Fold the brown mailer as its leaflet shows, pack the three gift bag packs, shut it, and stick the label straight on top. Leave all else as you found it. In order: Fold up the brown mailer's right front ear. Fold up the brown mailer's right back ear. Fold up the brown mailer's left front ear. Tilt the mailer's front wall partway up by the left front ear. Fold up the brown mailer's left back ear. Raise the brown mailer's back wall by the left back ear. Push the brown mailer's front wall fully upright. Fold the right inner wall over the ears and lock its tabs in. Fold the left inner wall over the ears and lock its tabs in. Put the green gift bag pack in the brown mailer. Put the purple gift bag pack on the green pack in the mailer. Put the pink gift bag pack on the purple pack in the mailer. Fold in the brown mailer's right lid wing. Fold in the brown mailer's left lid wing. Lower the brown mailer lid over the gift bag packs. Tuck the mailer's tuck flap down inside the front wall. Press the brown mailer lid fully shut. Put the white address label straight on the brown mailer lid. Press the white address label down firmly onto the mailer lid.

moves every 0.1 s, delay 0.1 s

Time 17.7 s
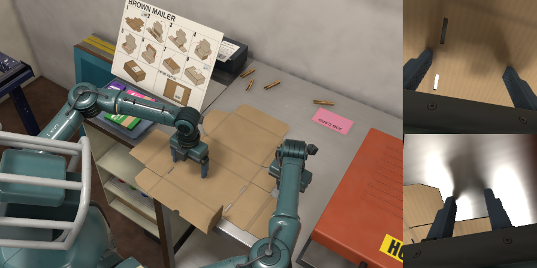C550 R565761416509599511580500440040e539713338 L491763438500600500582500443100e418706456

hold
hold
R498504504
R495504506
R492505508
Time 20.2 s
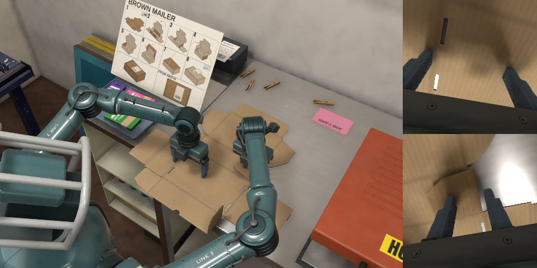C550 R539759435509599511580500440040e532709354 L491763438500600500582500443100e418706456

hold
hold
R509489496
R517474488499500500540
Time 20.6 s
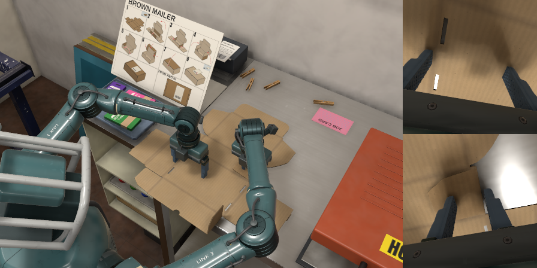C550 R539760435509599512580500440040e532710354 L491763438500600500582500443100e418706456

R515475478498500502540
R505489471495500504540 L499513503500500500460
R489500468493500505540 L498499503500500500460e496495501
R473505472492500506534 L493485503500500500460e492488501
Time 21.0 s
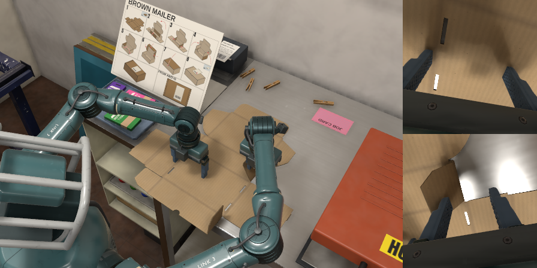C550 R543752426506599508580500440058e534707348 L491763438500600500582500443100e418706456

R461506485494500504500 L476481501501500498460
R456506499 L457488500503501497461
R453506508499500501500e495495512 L447497502503501497500
R455508509e493494516 L446499502503501498500
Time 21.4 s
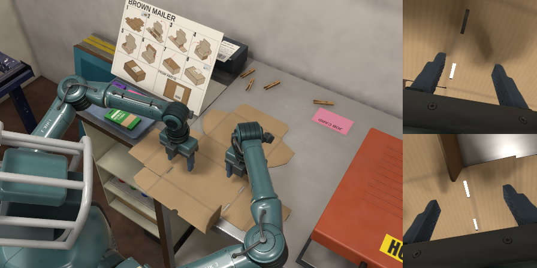C550 R529753419501600501580499440092e535706344 L481758439502600503582500442061e408701460

R464514507 L446499501504501498500
R476520505 L446499501504501498500
R488520503 L446499502503501498500e446498506
R496516501 L450501502503501498500
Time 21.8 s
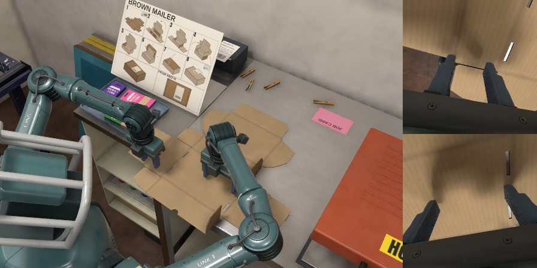C550 R513759422500600500580500440092e533706350 L458758439506599508581500441040e386699467

R499514500 L468508501502501499500
R500517500 L489516501
R500518499 L500519501
L501515501
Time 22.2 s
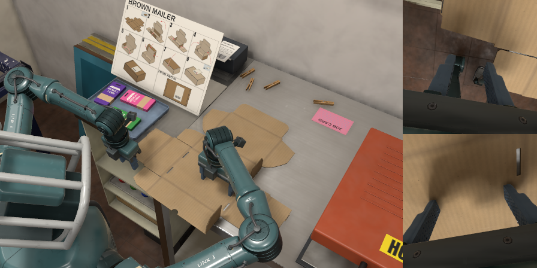C550 R512762423500600502580501440091e534707350 L444760440509599511580500440040e372701468

L501508501
L501503501
hold
hold
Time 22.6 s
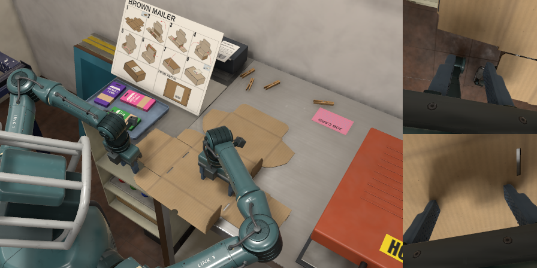C550 R512762423500600502580501440091e534707350 L443764440508599511580500440040e372703468

hold
hold
L502501502
L503501503
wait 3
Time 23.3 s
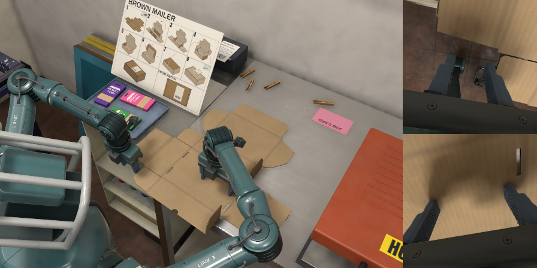C550 R512762423500600502580501440091e534707350 L444764440508599511580500440040e373703468

L506501499500501500500
L511501497
L509499498
L506496499
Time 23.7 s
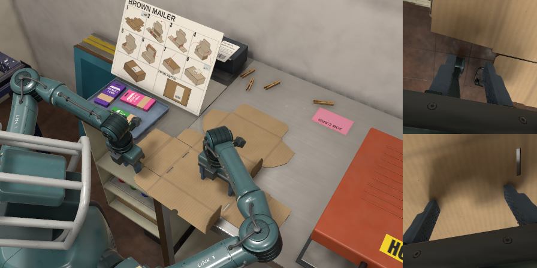C550 R512762423500600502580501440091e534707350 L446764439508599512580501439039e375702468

L507487498
L508479497
L511475495
L514477492
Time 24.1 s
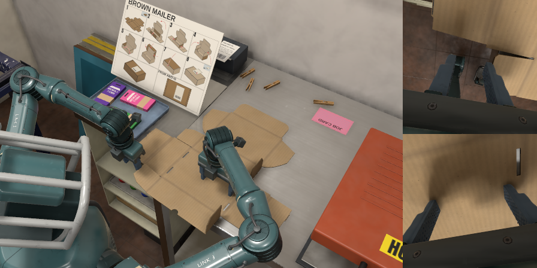C550 R512762423500600502580501440091e534707350 L447758438507599512579501439039e376700468

L517480490e515485493
L520485488
L522492487
L522499486
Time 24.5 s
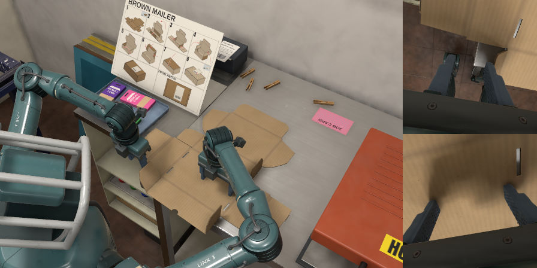C550 R512762423500600502580501440091e534707350 L453750434508599511579500439040e382694465

L522505485
L521510486
L520513487
L519514488
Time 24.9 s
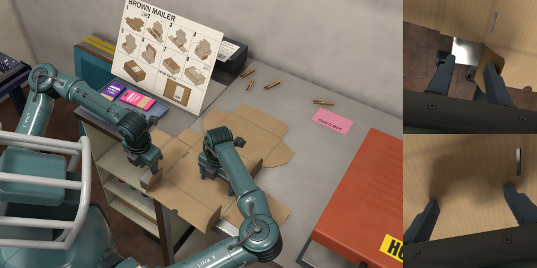C550 R512762423500600502580501440091e534707350 L462752427508599511580500439040e393693462

L517518489e521502493
L514520492
L510519495
L506516497
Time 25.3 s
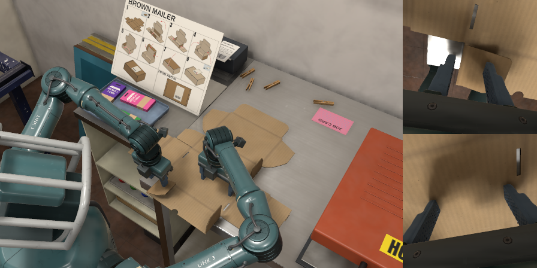C550 R512762423500600502580501440091e534707350 L468759422508599511580500439040e402694460

L503510499
hold
hold
L497487504
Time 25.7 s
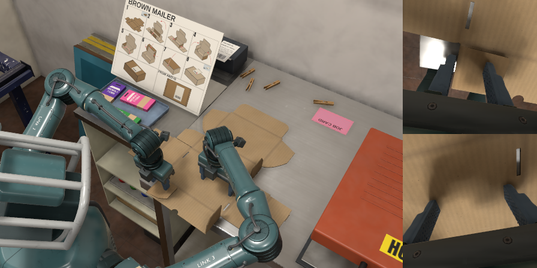C550 R512762423500600502580501440091e534707350 L469761422509599511580499439039e404696460

L492469508
L489458511
L489461509500500501496e481484498
L492477497497500503500e492489497
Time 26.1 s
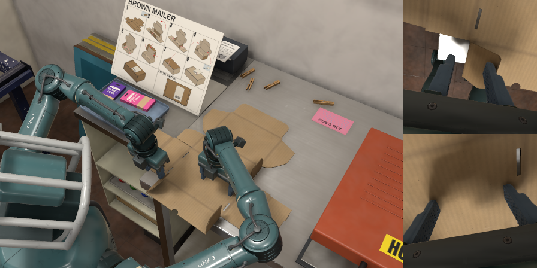C550 R512762423500600502580501440091e534707350 L465748425509599511579500439040e398692460

L495497486494500504496
L498518489496500504496
L500530497498500502496
L501524500499500501496
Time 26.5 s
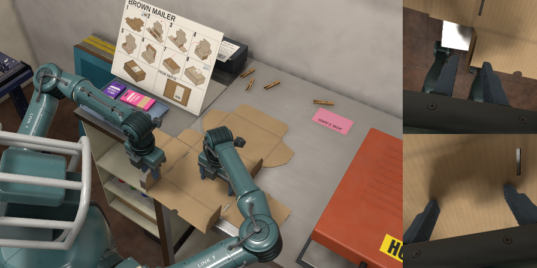C550 R512762423500600502580501440091e534707350 L463749421504600506579501439030e398691460

L501509501500500500500
hold
L501500502500500500496
hold
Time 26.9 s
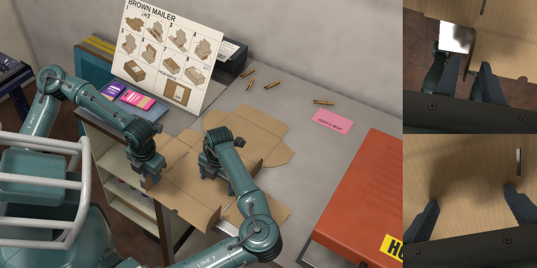C550 R512762423500600502580501440091e534707350 L463753421504600506579500439024e399693461

L502501501500500500496
hold
L501501501500500500496
hold
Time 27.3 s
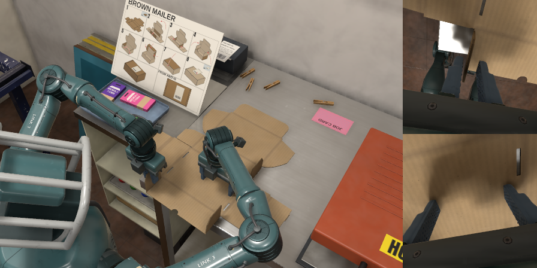C550 R512762423500600502580501440091e534707350 L463753421504600506579500439016e399693461

L501501501499500500496
hold
L501501502500500500497
hold
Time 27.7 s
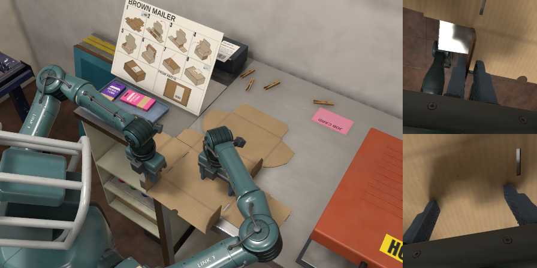C550 R512762423500600502580501440091e534707350 L463753421504600506579500439009e399693461

L501501501500500500497
hold
L502501501499500500497
hold
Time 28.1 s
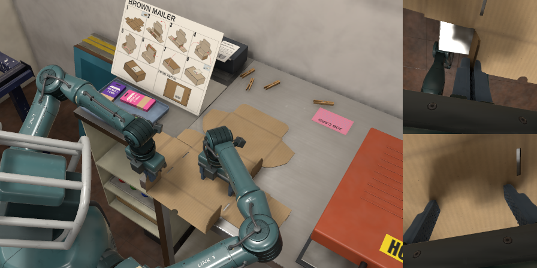C550 R512762423500600502580501440091e534707350 L463753421505600506579500439003e398693461

hold
L506496507499500501506
L511491513498500501500
L516489518499499500500
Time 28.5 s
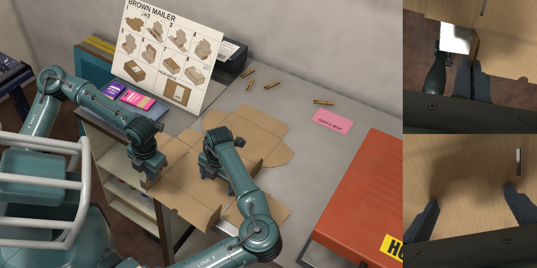C550 R512762423500600502580501440091e534707350 L463752422502600504579501439003e399694461

L516492519500499500500
R500518499 L517495520499499499500e503500499
L518497522499499499500
L518501522499499499500
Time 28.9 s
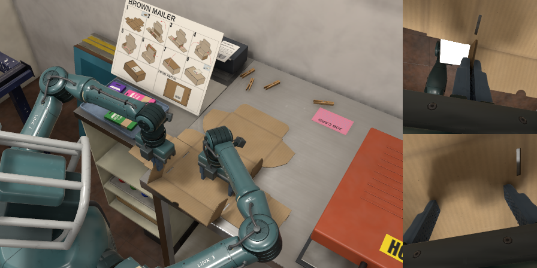C550 R512762423500600502580501440091e534707350 L469749429500600501579501438003e400695461

L518504521500499500500
L517507520500499500500
L517510520499498500500
L516514519
